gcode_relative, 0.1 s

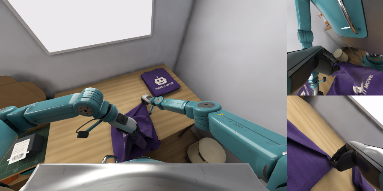R 563 -5 16, 21 18 -96, 75 61 28, 0, tips 16 43 122, 21 54 125, 5 53 125. L 247 64 251, 0 0 -100, 17 99 0, 0, tips 14 -43 123, 21 -56 125, 5 -56 125. Base. Head 0 52. Camera 115 0 689, 62 0 -79, 0 -100 0

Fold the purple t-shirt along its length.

T1 G91 G1 X-0.7 Y-8.1 Z-0.2 A0.1 B0.1 C-0.8 S0.0
M100 (base) -0.3 2.7 0.6
